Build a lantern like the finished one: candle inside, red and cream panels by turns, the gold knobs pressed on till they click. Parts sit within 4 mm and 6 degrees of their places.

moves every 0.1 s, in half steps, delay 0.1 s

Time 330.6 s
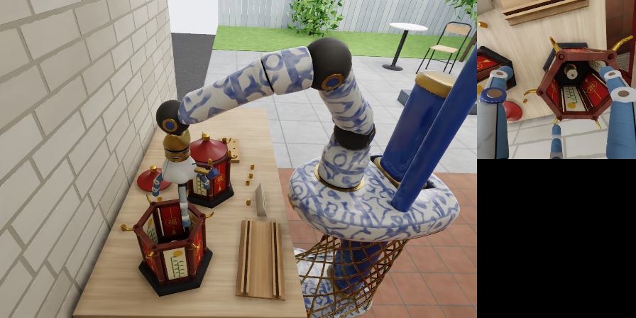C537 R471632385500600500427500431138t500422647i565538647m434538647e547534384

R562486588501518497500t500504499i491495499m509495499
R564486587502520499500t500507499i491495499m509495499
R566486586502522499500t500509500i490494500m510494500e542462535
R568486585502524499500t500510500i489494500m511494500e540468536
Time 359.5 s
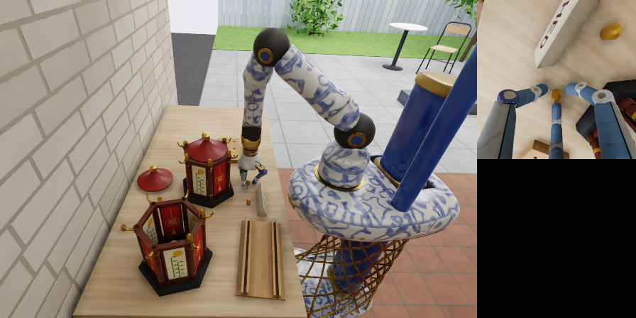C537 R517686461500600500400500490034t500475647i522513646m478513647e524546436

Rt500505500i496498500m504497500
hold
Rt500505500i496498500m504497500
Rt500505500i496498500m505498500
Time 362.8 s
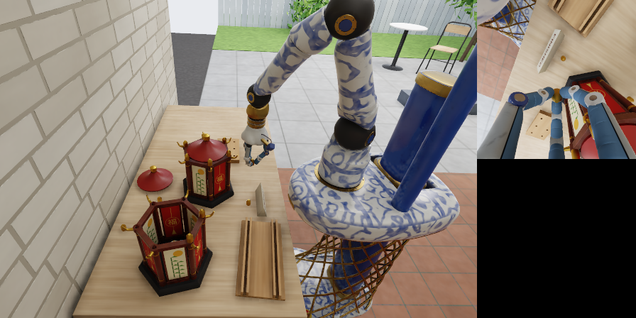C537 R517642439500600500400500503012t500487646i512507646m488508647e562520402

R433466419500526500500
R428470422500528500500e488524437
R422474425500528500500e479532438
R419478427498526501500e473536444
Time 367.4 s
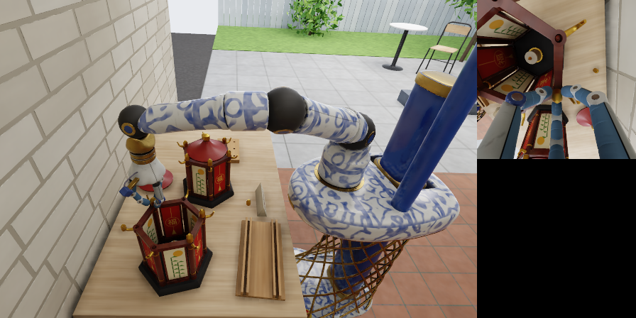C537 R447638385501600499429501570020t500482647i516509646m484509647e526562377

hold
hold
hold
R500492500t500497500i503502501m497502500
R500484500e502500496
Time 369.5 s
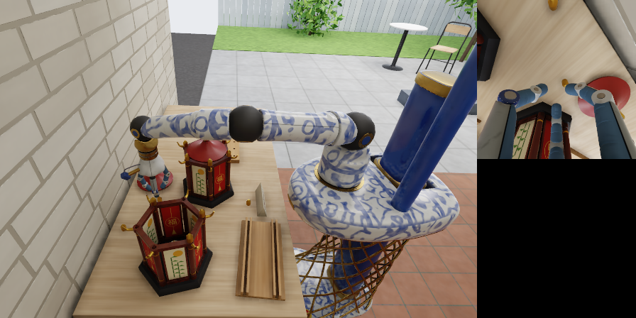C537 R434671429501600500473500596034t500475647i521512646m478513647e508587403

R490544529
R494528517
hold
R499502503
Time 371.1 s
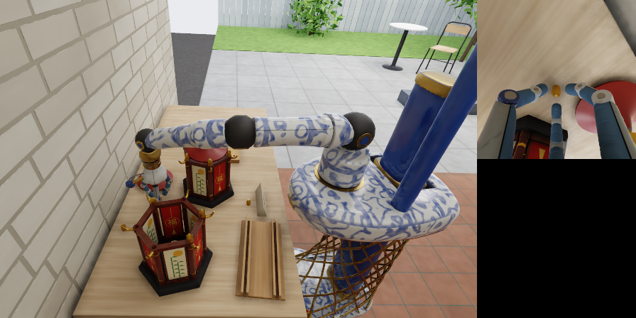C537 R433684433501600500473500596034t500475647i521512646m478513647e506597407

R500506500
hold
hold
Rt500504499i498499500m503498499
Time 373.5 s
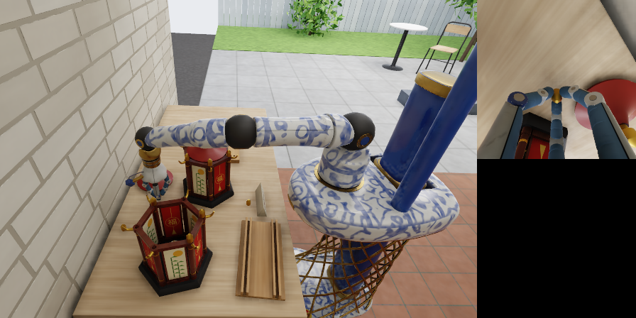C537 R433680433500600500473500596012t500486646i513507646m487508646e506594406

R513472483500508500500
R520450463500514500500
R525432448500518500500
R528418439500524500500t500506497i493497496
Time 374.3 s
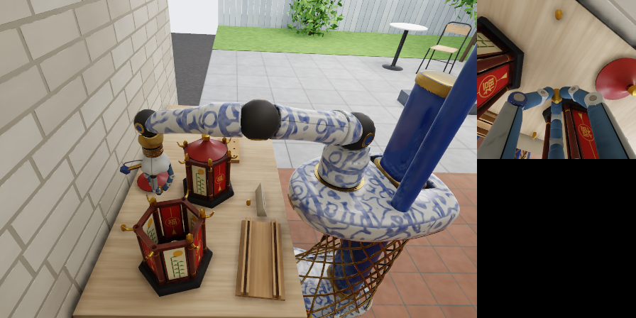C537 R444652413500600499503501600012t500487646i512507646m487507646e518571385

R554416442499530498500
R563426439499528498500
R570438434499524498500
R569454436501514497500e568460450
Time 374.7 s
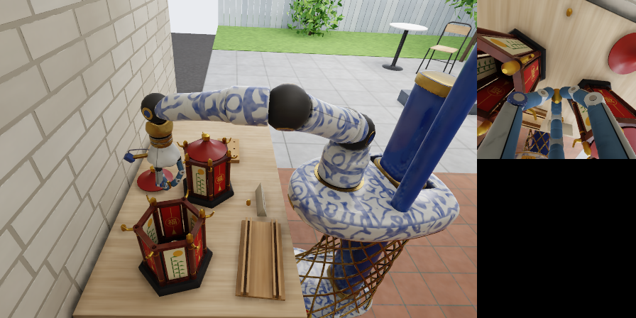C537 R457636400500600499523501597012t500487646i512507646m487507646e532557374

R559468443501506497500e559472458
R541484459e542482473
R528494476e526492485
R513498490
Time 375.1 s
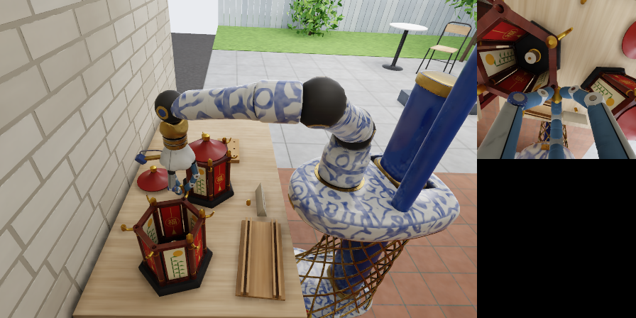C537 R467632391501600499525501597012t500487646i512507646m487507646e542553367

Rt500505498i494496497m508495496
hold
R500500500
hold
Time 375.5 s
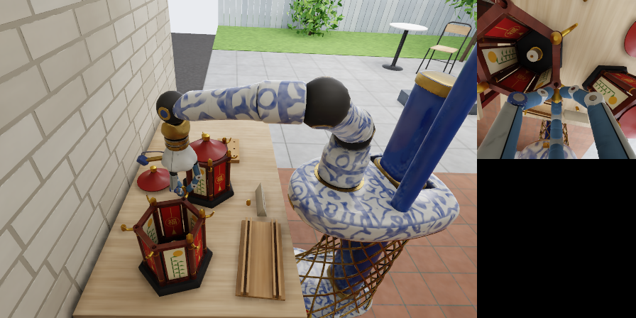C537 R467632390502600499525500597012t500486646i512507646m487507646e543553367

hold
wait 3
R499512498498498501500
R500524496
R501526497
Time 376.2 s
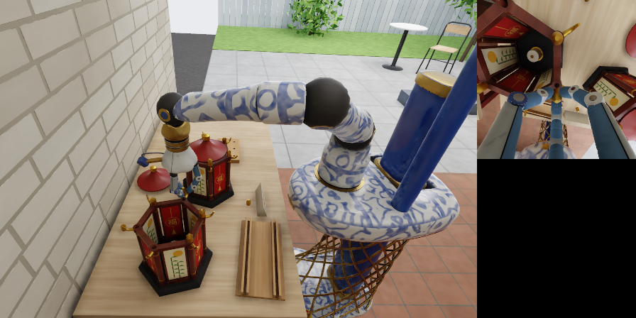C537 R467635390501600498524501597012t500486646i512507646m487507646e542553367

R500518500499500503500
R501514502
R500516500t500506497i493497497m509495496
R500514500t500507496i492497496m510495495
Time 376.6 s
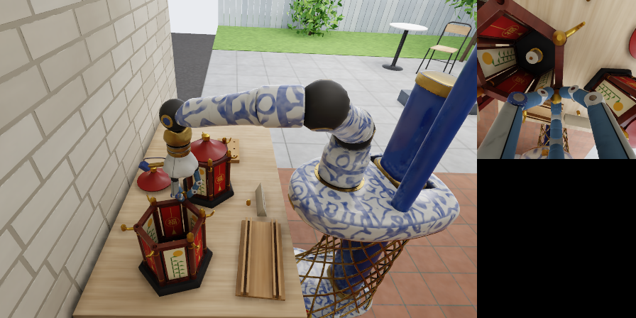C537 R467637390500600498525502597012t500486646i512506646m487507646e542554366

R500510500t500508496i491496496m511494494
Ri492497497
Rm511495494
R500506500
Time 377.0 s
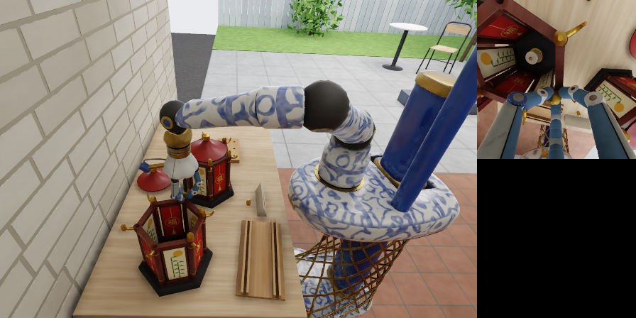C537 R467638390500600498525502597012t500486646i512506645m487506646e542554366

R500494500
R500482500
R500476500
R501474502
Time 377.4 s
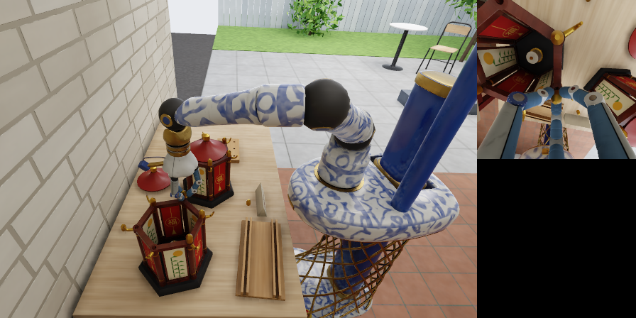C537 R467635390500600498524502597012t500487646i512507646m487507646e543553367

R499482503
R499490503
hold
hold
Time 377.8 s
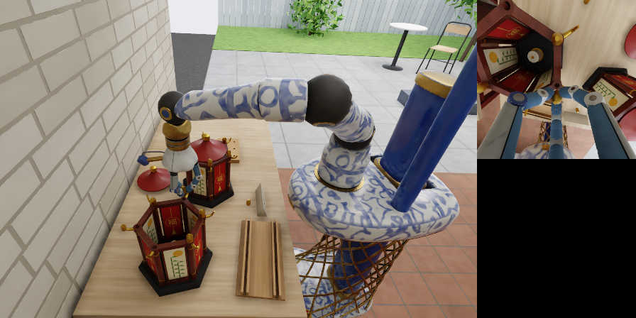C537 R467632390500600498524502597012t500487646i512507646m487507646e543551367

hold
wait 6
R501514497499500498500
R501528497
R499528498
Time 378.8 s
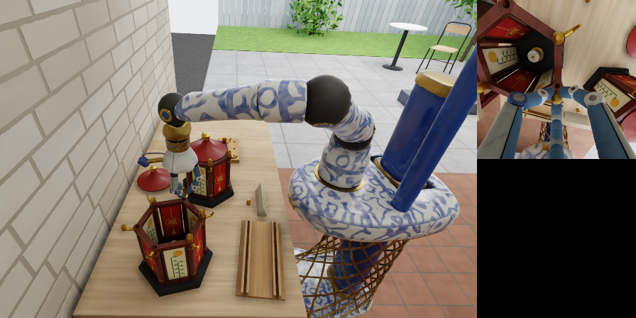C537 R467635389501600498524502597012t500487646i512507646m487507646e542553367

R500520500
R500514500e498512492
R500514500
Ri490496495m510494495
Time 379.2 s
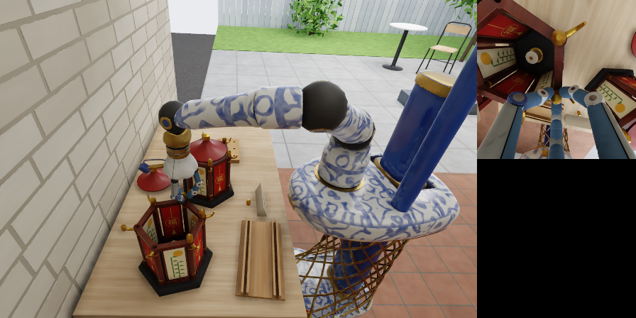C537 R467639389501600498524502597012t500487646i512507646m487507646e542555366

hold
hold
hold
Rt500503499i495498498m506497498
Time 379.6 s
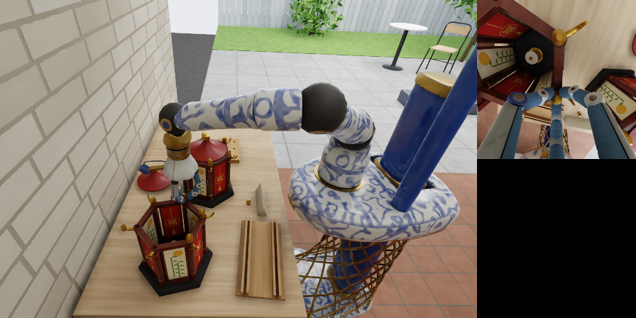C537 R467639389501600498524502597011t500487645i512507646m487507646e541555366

Rt500499500i500499500m501500500
Ri501500500m499500500
Rt500498500i501501500m499501500
Rt500498500i502502500m498501500
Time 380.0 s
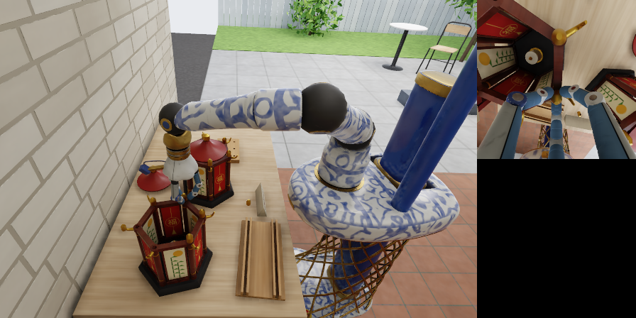C537 R467639389501600498524502597014t500486646i513507646m486508646e541555366

Rt500497500i502502500m498501500
Rt500495500i504503500m496502500
Rt500495501i504502500
Rt500496501i503502500m497502500
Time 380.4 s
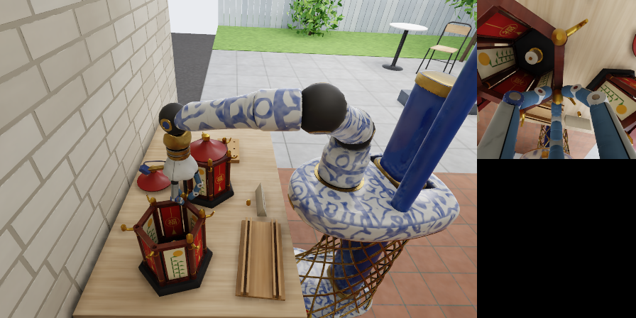C537 R467639389501600498524502597023t500481646i517510646m483510646e541555366

Ri502501500
hold
Rt500499500
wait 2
R500492500
R501484502
R503472501
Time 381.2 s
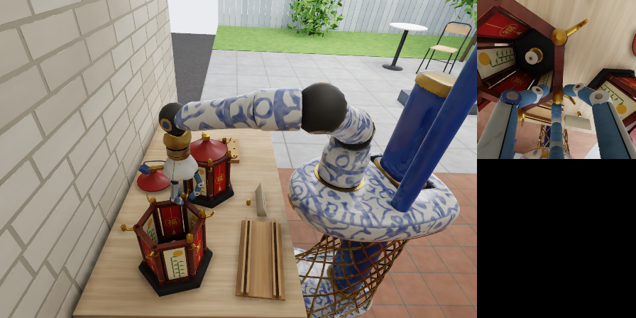C537 R467638389501600498525502597028t500478647i519511646m481511646e542554366

R508466502502498499500
R526468508502492499500
R547476516501486497500
R566490528501480497500
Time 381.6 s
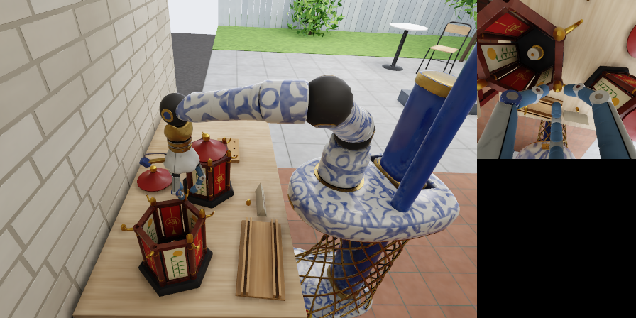C537 R471632391501600498521501598028t500478647i519511646m481511646e547549367

R578506537502474496500e545462501
R584528543501468495500e537470503
R580546548503464493500
R571560553503464493500
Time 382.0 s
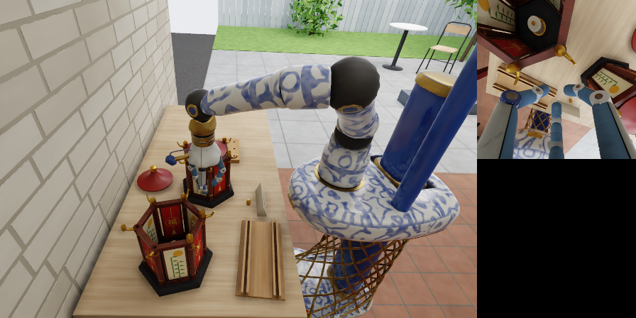C537 R487635398504600499500501600028t500478647i519511646m481511646e555541368

R563568555503464493500
R557574557502464492500
R555574556500466493500e466506518
R552574560501468495500e458512520
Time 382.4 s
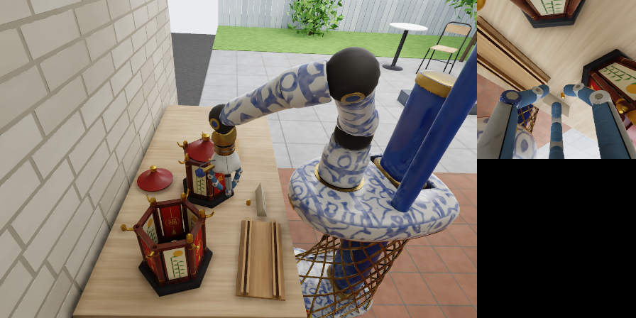C537 R499648409507600502477500597028t500478647i519511646m481511646e552540371

R549576562501470495500e450514525
R547574563501480497500e443518534
R546572561501490497500
R543562556
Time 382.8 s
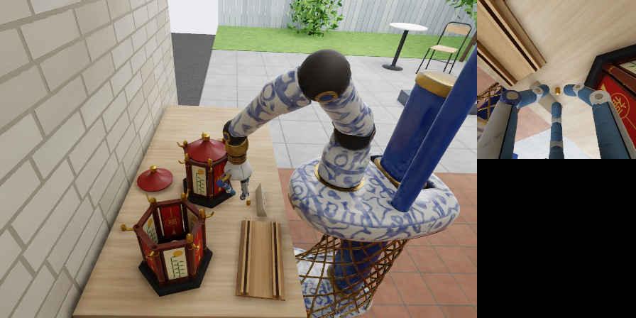C537 R510665421510599503458501591028t500478647i519511646m481511646e542543377

R536552548
R523534535
R514520520
R505510509
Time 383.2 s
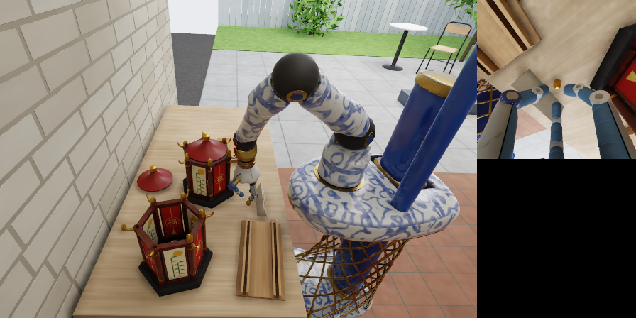C537 R517676432510599503457501590028t500478647i519511646m481511646e531547386

hold
hold
R500498500
hold
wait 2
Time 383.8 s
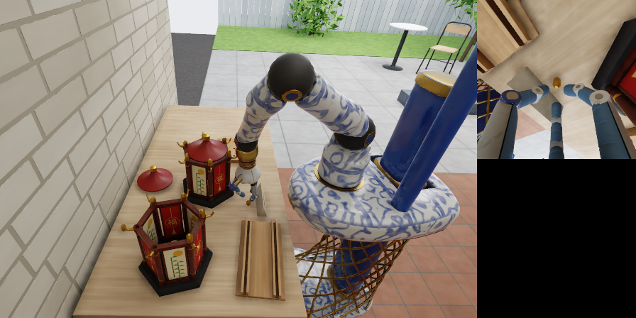C537 R518677433510599504457501590028t500478647i519511646m481511646e530548387

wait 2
R501518497t500502499i497499499m503498499
R501536495t500506498i493496497m507496497e479526501
R501540497t500502499i498499499m502499499e476530503
R500534500t500499501i502501501m498501501
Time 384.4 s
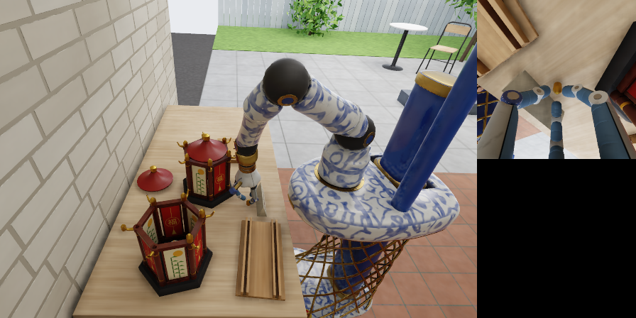C537 R518683432510599504457501590019t500482645i515509645m485509645e526552387

R500520500
Rt500498501
hold
hold
Rt500505500i497498500m504498500
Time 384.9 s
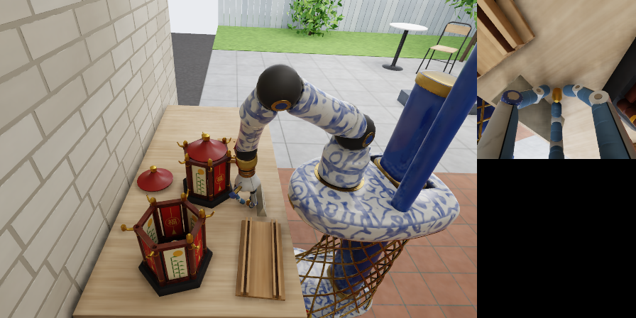C537 R518686432510599504457501590026t500479647i518511646m482510646e525554388

hold
Rt500505500i496498500m504498500
Rt500505500i496498500m504497500
Rt500505500i496498500m504497500
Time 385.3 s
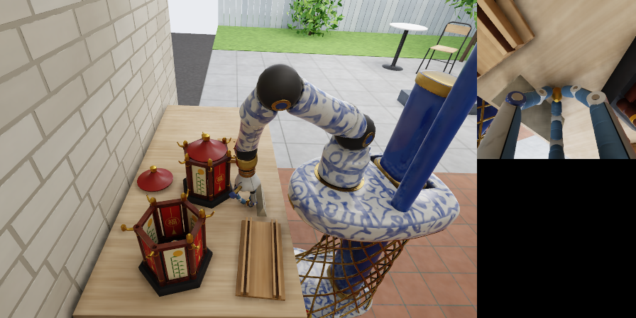C537 R518686432510599503457501590016t500485647i514508646m486508647e525554388

Rt500503500i496498500m502499500
Rt500503498i497498498m504498498
Rt500506496i493495495m508495495
Rt500509495i490493493m512493493
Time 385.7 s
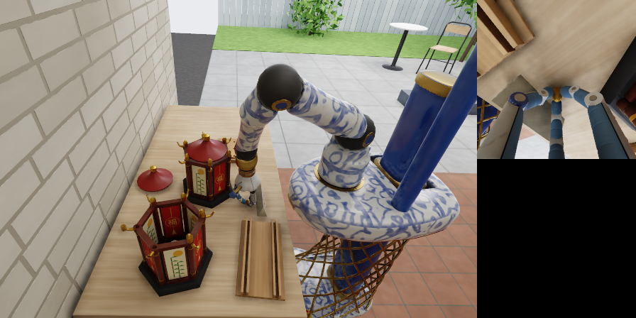C537 R518686432510599503457501590013t500487647i513508646m487508647e525554388

Rt500508496m511494494
R501496502i490495495
R500486500
R500478500
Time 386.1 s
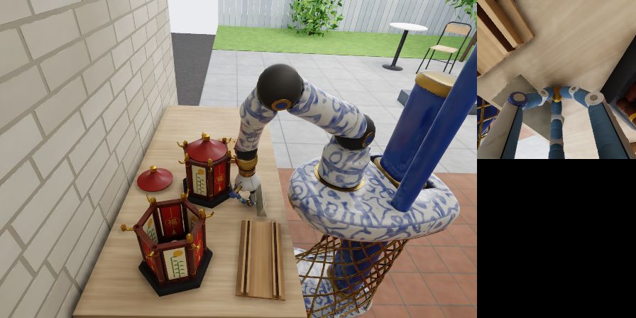C537 R518685432510599504457501590012t500487646i513507646m488507646e525553388

R500472500
R500478500
hold
R500498500
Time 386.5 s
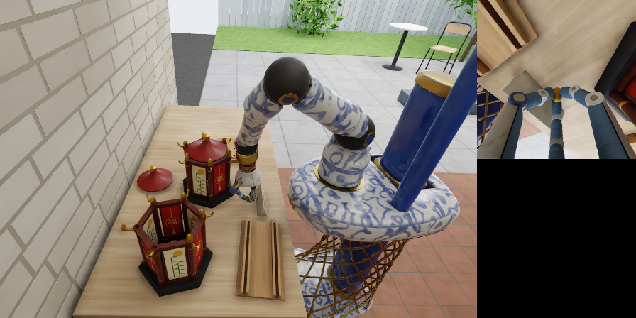C537 R518680432510599503457501590012t500487646i513507646m488507646e528550387

hold
hold
R495490491
R488478479
R479460457
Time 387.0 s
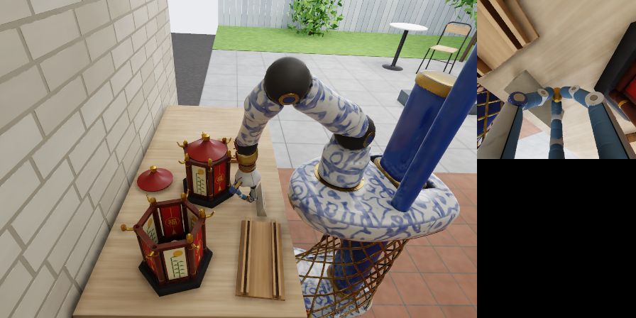C537 R517679431510599504457501590012t500487646i513507646m488507646e530549385

R471446440
R468434428501506502500
R468428424499514503500
R472424421498516501500e575476455
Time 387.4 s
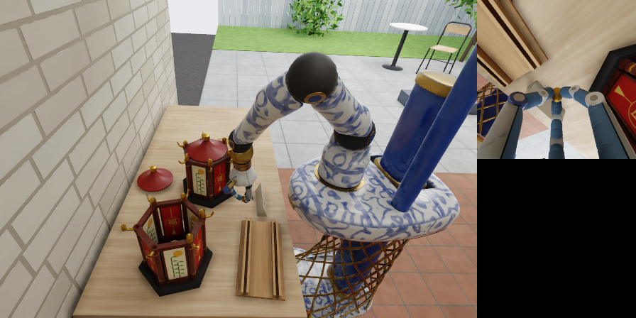C537 R512669420510599504458500591012t500487646i513507646m488507646e541544377

R474420422500518500500
R476420421500520500500
R476422421500520500500
R473424420500520500500
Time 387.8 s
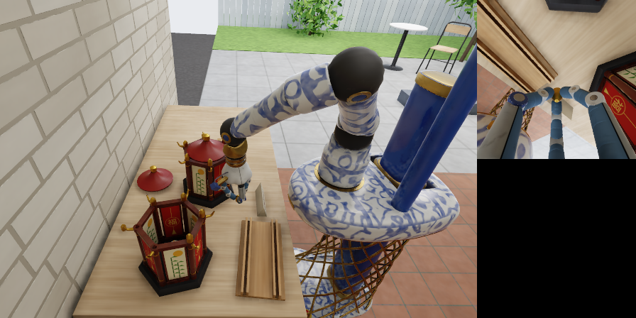C537 R506652403509600503470500595012t500487646i513507646m488507646e556539370

R469426418498520501500
R464432417498520501500
R459440415500520500500e512516477
R449452411500520500500e495528473
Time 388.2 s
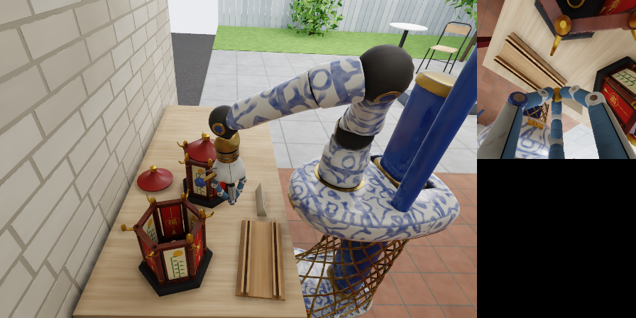C537 R499635384509600502486500599012t500487646i513507646m488507646e566539365

R443462413498518501500e478534476
R440476424498516501500
R446490437498512501500
R459500455
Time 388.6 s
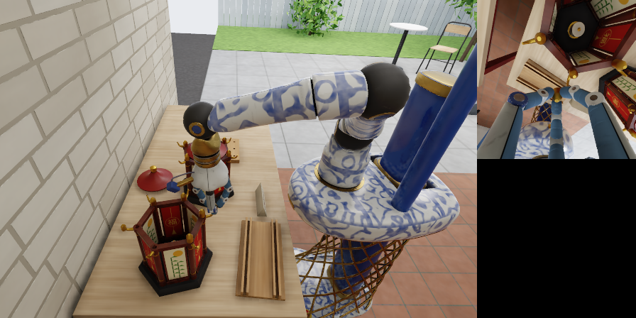C537 R489628369509600501497499600012t500487646i513507646m488507646e562544361

R473504474498504501500
R487504489
R495500496
hold
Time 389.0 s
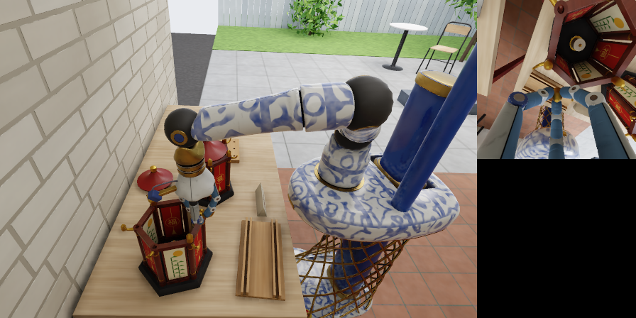C537 R483628362509600501501499600012t500487646i513507646m488507646e557549360

hold
B501499500
B506496500
B515489500
B525483501
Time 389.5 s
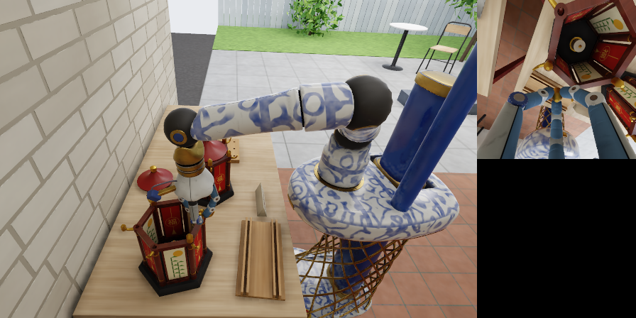C537 R482628363509600500501499600012t500487646i513507646m488507646e556549360

B531479501
B532479500
B527482500
B517488501
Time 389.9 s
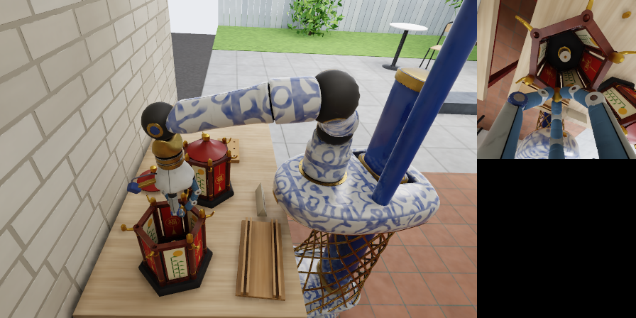C537 R467628369509600500501500600012t500487646i513507646m488507646e540549367

B508494501
B508497500
B517496499
B526493500
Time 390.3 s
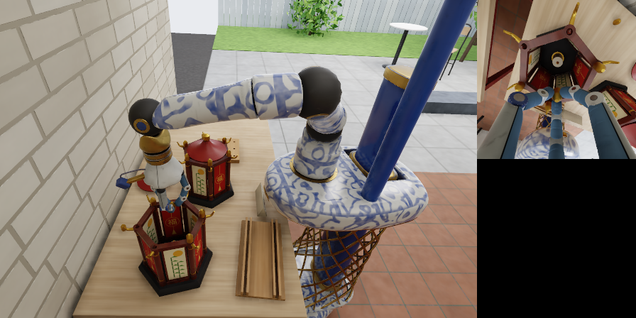C537 R462628371509600500501500600012t500487646i513507646m488507646e535549369

B532490500
B531490500
B525492500
B515496500
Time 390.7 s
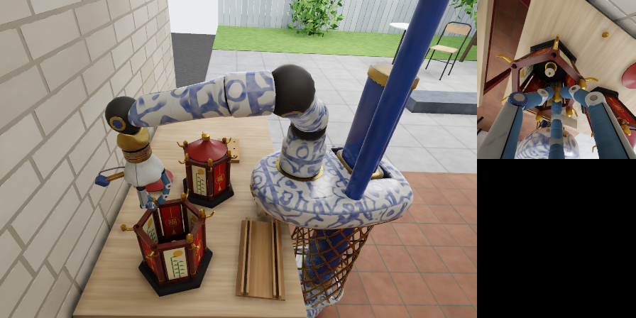C537 R448628373509600500501500600012t500487646i513507646m488507646e522549371

hold
hold
hold
hold
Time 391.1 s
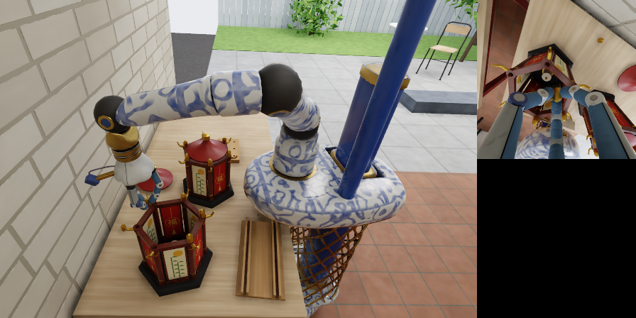C537 R446628373509600500501500600012t500487646i513507646m488507646e521549371

hold
Rm510493494
hold
hold
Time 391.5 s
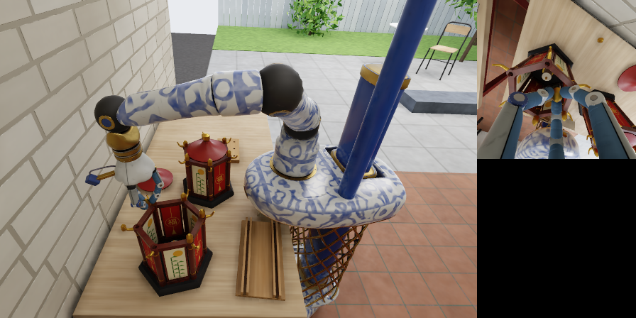C537 R446628373509600500501500600012t500487646i513507646m488507646e521549371

R497502490
R489506478500504500500
R483514464500508500500
R479518457500510500500
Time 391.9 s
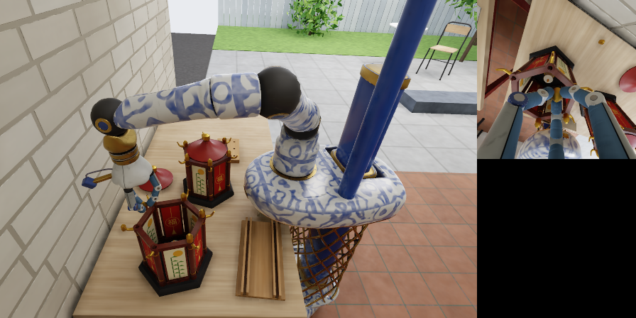C537 R445629370509600500503499600012t500487646i513507646m487507646e520550370

R481516465500508500500
R488514479
R497508490
hold
